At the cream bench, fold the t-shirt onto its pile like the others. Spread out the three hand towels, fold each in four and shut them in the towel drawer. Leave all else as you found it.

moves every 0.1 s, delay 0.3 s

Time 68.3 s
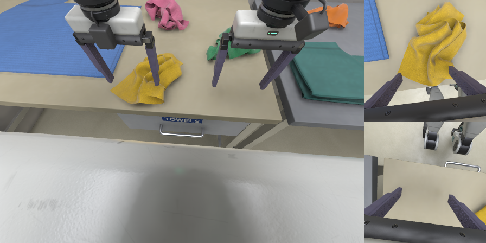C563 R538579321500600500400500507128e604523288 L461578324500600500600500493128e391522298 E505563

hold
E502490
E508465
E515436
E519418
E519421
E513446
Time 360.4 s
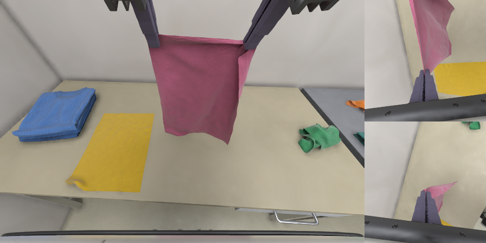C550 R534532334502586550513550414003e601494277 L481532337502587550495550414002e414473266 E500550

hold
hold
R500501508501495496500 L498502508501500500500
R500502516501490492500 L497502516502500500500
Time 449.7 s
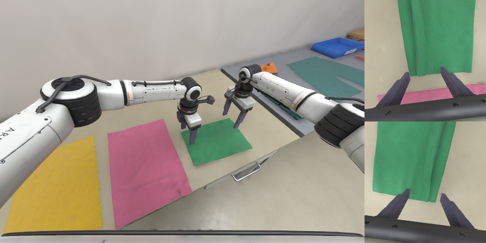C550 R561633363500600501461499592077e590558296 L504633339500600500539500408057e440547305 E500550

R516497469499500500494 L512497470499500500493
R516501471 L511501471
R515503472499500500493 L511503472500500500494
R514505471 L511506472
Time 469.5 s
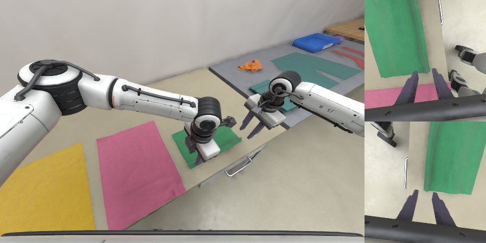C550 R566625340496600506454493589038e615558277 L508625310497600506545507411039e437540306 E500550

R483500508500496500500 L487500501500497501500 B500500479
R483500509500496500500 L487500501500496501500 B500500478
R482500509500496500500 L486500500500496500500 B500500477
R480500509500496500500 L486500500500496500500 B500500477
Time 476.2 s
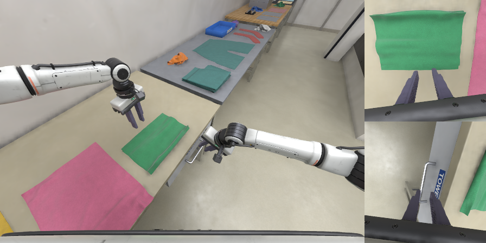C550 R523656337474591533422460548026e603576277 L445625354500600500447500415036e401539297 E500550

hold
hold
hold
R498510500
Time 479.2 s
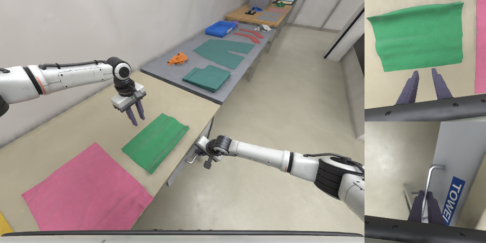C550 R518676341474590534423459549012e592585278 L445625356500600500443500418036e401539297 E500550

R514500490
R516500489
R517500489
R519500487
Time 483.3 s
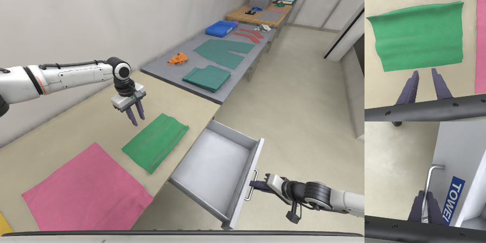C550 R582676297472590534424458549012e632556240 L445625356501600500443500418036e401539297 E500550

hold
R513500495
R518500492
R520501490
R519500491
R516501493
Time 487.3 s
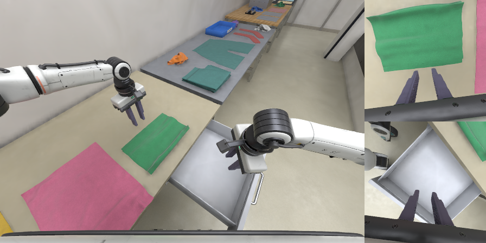C550 R535621306501599513503487599034e607565281 L445625356500600500443500418036e401539297 E500550

R461501517498512502500e464496523
R462501517498512502500e465490522
R462501518498512501500e463495518
R461503518498512501500
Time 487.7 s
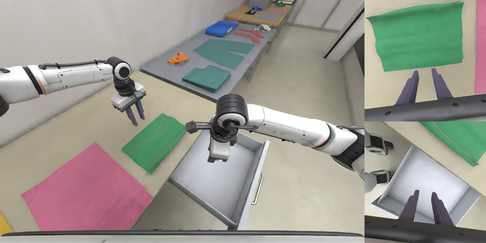C550 R520622312501600509519491598034e589567292 L445625356500600500443500418036e401539297 E500550

R460503519498512501500
R460504520499511502500
R460505520499511502500
R460507520498512501500
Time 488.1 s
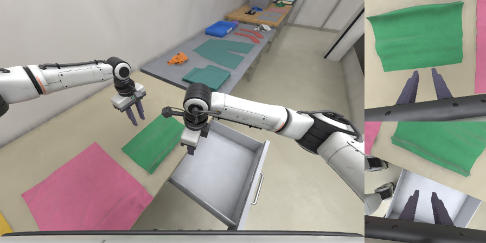C550 R500623321502600503540496592034e571566299 L445625356500600500443500418036e401539297 E500550

R463507520498511501500
R477504513500507501500
hold
hold
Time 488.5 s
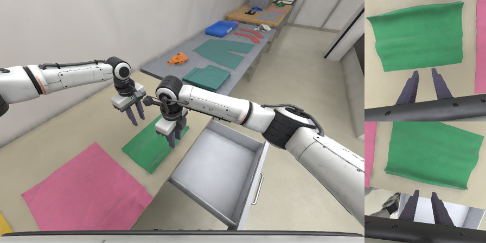C550 R485625329501600499554500584034e551564301 L445625356500600500443500418036e401539297 E500550

R501501500
hold
hold
R501514501500500501503 L501515503
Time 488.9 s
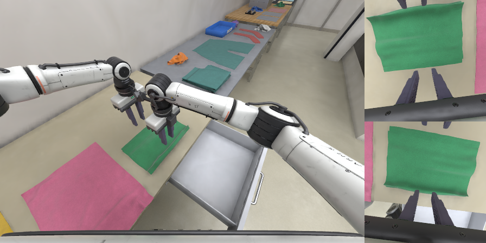C550 R481626331501600500557500582034e549564301 L445625356500600500443500418036e401539297 E500550

R502527502500500501504 L501530505500501500503
R502529503 L501533505
R501524501 L501527504
R500520500 L501521502e508508502
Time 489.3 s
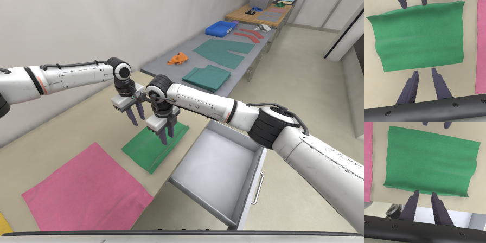C550 R481630331500600500557500582034e550567300 L445630357500600500443500418036e403543298 E500550

R500517500 L500517501
R500514500 L500513501
R500511500 L499510500
R500506500 L500505500
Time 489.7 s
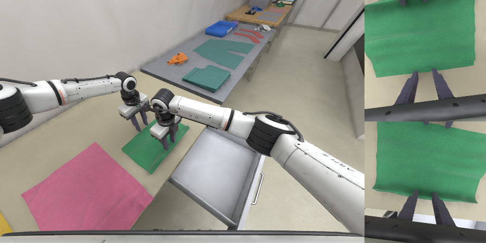C550 R482641331500600500557500582038e549570298 L445641358501600500442500418039e407548299 E500550

L500502500500500501497
hold
hold
hold
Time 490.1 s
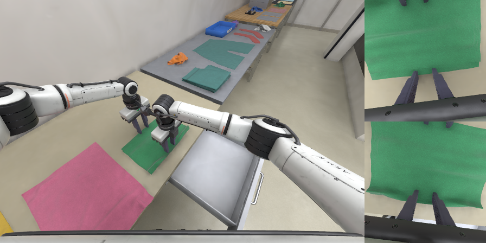C550 R482644332500600500557500582038e549571298 L445644358500600500442500418039e408549299 E500550

hold
R500501500500500500490 L500502500500499500491
R500501501500500500490
R500502501500500500490 L499502500500500500503
hold
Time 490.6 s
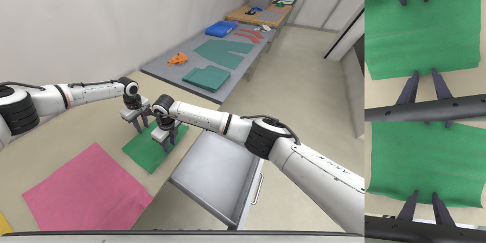C550 R482644332500600500557500582038e549571298 L445644358500600500443500418027e408549299 E500550

hold
hold
R500501500500500499490 L499502500500500500490
R500501500500500499490 L499502500500500500490
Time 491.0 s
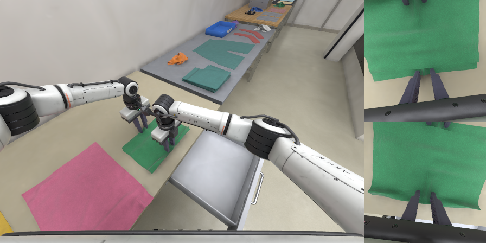C550 R481644332500600500557500582028e549571298 L445644358500600500443500418030e408549299 E500550

R500502501500500500504 L499502500500500500490
hold
hold
hold
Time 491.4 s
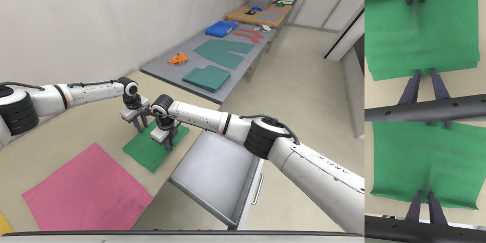C550 R481644332500600500557500582019e548571298 L445644358500600500443500418030e408549299 E500550

R500501500500500500490 L499502500500500500492
R500501501500500500490
R500502501499500500490
hold
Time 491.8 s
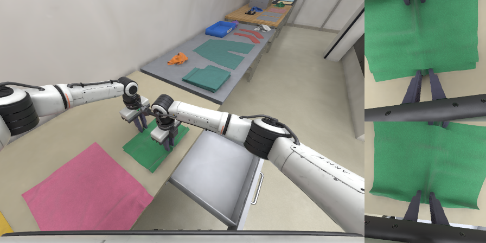C550 R481644332500600500557500582023e548571298 L445644358500600500443500418020e408549299 E500550

R500501500500500500500 L499502500499500500503
hold
R500502501500500500494 L499502501500500500495
R499501501500500500493
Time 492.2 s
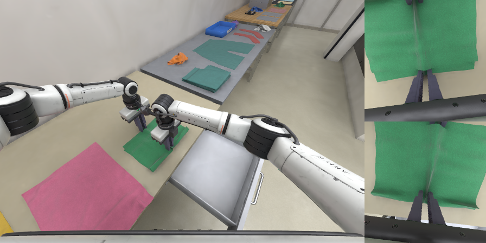C550 R481644332500600500557500582013e548571298 L445644359500600500443500418012e408550299 E500550

R499501501500500500493
hold
R500501500500500500504
L499502500500500500503
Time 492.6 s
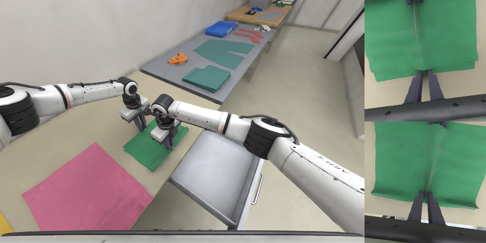C550 R481644332500600500557500582005e548571298 L445644359500600500443500418016e408550299 E500550

R500502500500500500495 L499502500500500500495
hold
R500501501
hold
hold
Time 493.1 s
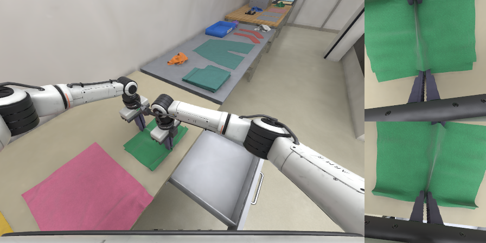C550 R481644332500600500557500582008e548571298 L445644359501600500443500418006e408550299 E500550

L499502500
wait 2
R499494500 L499495500
R499487500 L499487500
R500483500 L500482501
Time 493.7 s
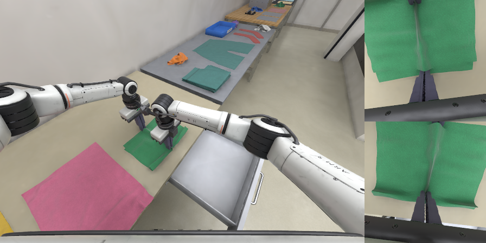C550 R481644332500600500557500582004e548571298 L445644359501600500443500418002e408550299 E500550

R500481500 L500481500
R500480500 L500480500
R500480500 L500480499
R501479500e500495502 L500480500
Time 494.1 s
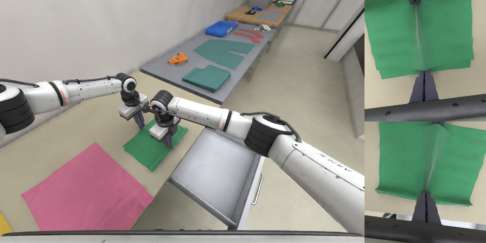C550 R481637332500600500557500582002e549568299 L444637359500600500443500418002e406546299 E500550

R501479500 L500479500
R502479499 L501478499e498486500
R503478499 L502477499
R503477499 L503477499
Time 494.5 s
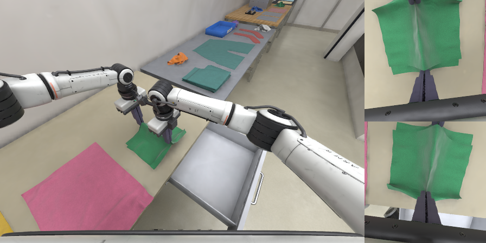C550 R481629332500600500557500582002e549565300 L444630359500600500443500418002e404542298 E500550

R503477499 L503476498
R504476499 L504475498
R505475499e505484505 L504474498
R506474499e507478506 L505474498
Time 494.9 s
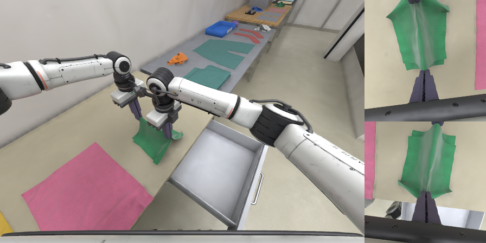C550 R482618332500600500557500582002e551561302 L446618358500600500443500418002e402536298 E500550

R506476498e507477506 L504475498
R503485499 L502485498
R501495500
L500501500
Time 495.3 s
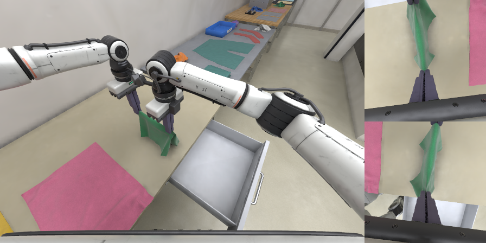C550 R485606331500600500557500582002e554552304 L448606357500600500443500418002e402531297 E500550

hold
hold
hold
hold
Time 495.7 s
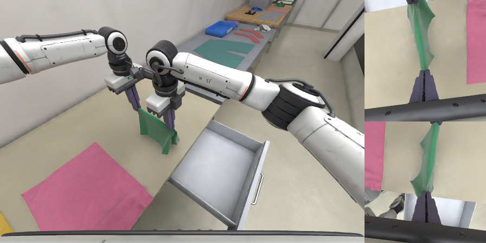C550 R485605331500600500557500582002e554551305 L448605357500600500443500418002e402530297 E500550

hold
hold
hold
hold
